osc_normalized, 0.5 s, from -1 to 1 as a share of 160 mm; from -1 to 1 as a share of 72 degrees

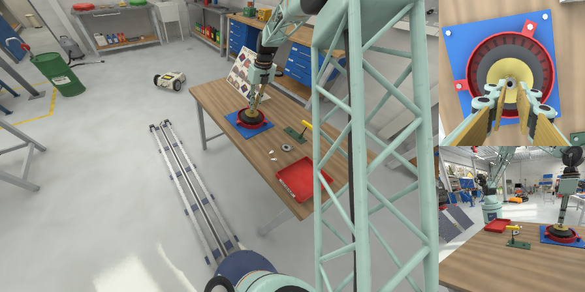R 815 499 131, -1 -1 -100, 74 -67 0, 18. Base. Camera 43 252 696, 52 34 -78, 55 -83 0

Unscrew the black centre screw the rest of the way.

[-0.001, 0.024, -0.013, 0.002, 0.002, -0.038, 0.79, 0.000, 0.000, 0.000]
